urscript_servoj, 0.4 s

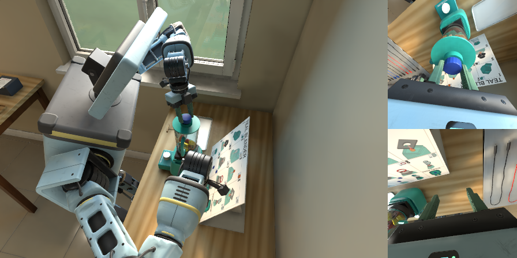R joints 130 61 -96 129 -77 92 -98, 374 -253 252, 0 0 -100, -24 -97 -1, 66. L joints 135 32 -82 125 108 -83 41, 349 52 347, 16 -22 -96, 82 58 0, 40. Torso joints 449. Base. Camera 337 -618 1005, 4 68 -74, 100 -5 1
servoj([2.2630, 1.0563, -1.6774, 2.2438, -1.3442, 1.6017, -1.7134]) # right
rq_move(102) # right
servoj([2.3585, 0.5576, -1.4335, 2.1851, 1.8827, -1.4475, 0.7209]) # left
rq_move(163) # left
set_torso([0.449])
set_base([0.000, 0.000, 0.0000])

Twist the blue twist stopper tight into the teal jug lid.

servoj([2.2736, 1.0568, -1.6698, 2.2451, -1.3361, 1.6088, -1.7112]) # right
servoj([2.3166, 0.5753, -1.3957, 2.1538, 1.9268, -1.4563, 0.3678]) # left
rq_move(195) # left
set_torso([0.447])
